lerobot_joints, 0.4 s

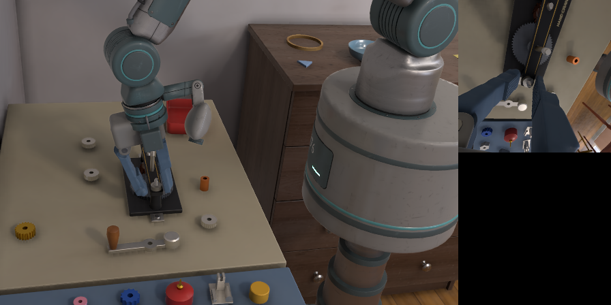R joints -17 44 105 3 43 -82, 489 151 61, -22 -3 -97, -97 -12 23, 28. Torso joints 257. Base. Camera 523 991 652, -15 -84 -52, -99 11 10
{"j1.pos": -17.2, "j2.pos": 44.0, "j3.pos": 105.4, "j4.pos": 2.9, "j5.pos": 43.3, "j6.pos": -82.2, "grip.pos": 31, "t1.pos": 257.0, "forward.pos": 0.0, "left.pos": 0.0, "turn_left.pos": 0.0}

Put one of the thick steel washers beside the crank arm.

{"j1.pos": -17.2, "j2.pos": 44.4, "j3.pos": 104.9, "j4.pos": 2.8, "j5.pos": 43.6, "j6.pos": -82.1, "grip.pos": 15, "t1.pos": 257.1, "forward.pos": 0.0, "left.pos": 0.0, "turn_left.pos": 0.0}
